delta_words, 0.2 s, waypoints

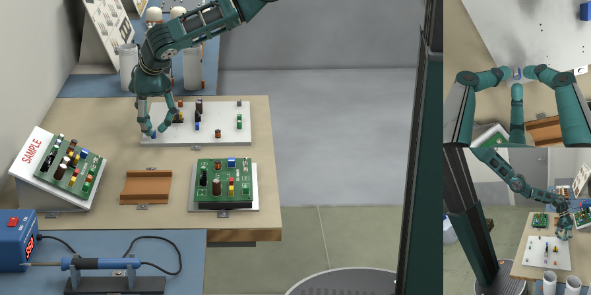R -181 720 1625, 1 100 0, 63 0 -78, 21, tips 0 -19 152, 16 9 152, -16 10 152. Base. Camera 749, -1 43 90, 100 2 0

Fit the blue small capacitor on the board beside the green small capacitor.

R down 6 tipaway 0 open 1t500500500i500500500m500500500 B500500500
